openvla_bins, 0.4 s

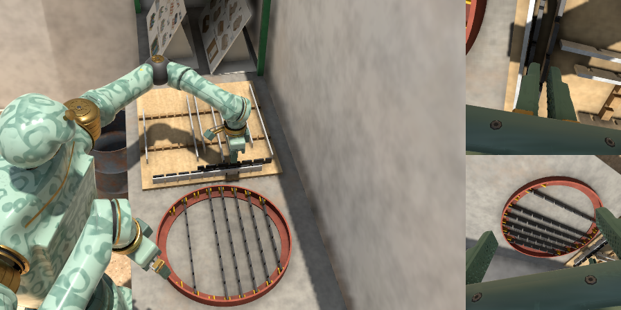R -186 213 971, 11 48 87, -80 -48 36, 110. L 2 8 1504, -4 68 73, -18 -72 67, 10. Base. Camera 1176, 3 -68 -74

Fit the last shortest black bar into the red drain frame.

128 128 128 128 128 128 255 132 125 130 128 127 128 23 128 128 128
